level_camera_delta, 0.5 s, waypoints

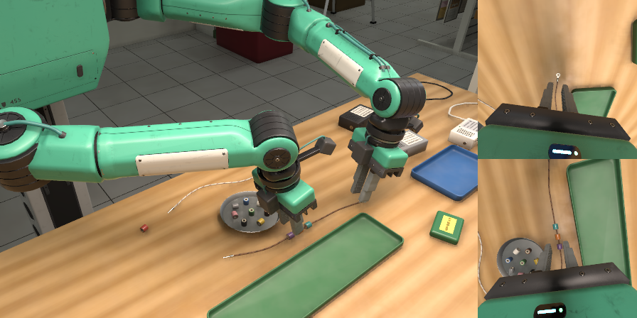R 93 535 557, 22 96 16, 58 0 -81, 24. L 245 540 650, -17 98 -6, 36 0 -93, 18. Camera 572, 0 57 82, 100 1 0

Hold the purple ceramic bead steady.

R496519494 L500507503
